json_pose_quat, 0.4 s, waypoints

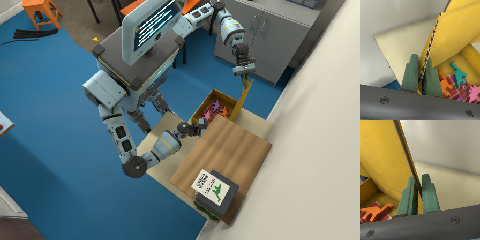R 509 35 922, 72 67 -20, 68 -73 -1, 8. L 500 326 977, 63 -53 -57, -64 -77 1, 7. Base. Camera 639 -453 1936, -30 35 -89, 80 59 -3
{"right": {"position": [0.509, 0.035, 0.922], "rotation": [0.234, -0.723, -0.279, -0.588], "gripper": 0.008}, "left": {"position": [0.500, 0.326, 0.977], "rotation": [0.162, 0.834, -0.298, 0.436], "gripper": 0.007}, "base": [0.000, 0.000, 0.000]}

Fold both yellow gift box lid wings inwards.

{"right": {"position": [0.509, 0.040, 0.922], "rotation": [0.215, -0.734, -0.252, -0.593], "gripper": 0.009}, "left": {"position": [0.500, 0.323, 0.977], "rotation": [0.148, 0.843, -0.268, 0.442], "gripper": 0.008}}
